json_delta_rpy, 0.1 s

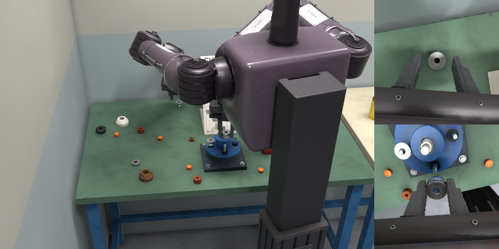R 250 70 146, 0 0 -100, -39 -92 0, 27. L 691 113 44, 37 -20 -91, -46 -89 0, 44. Base. Camera -929 546 1047, 79 -23 -56, -29 -96 -2

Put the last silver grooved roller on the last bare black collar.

{"right": {"position": {"x": 1.0, "y": -0.4, "z": -2.2}, "grip": 0.19}}
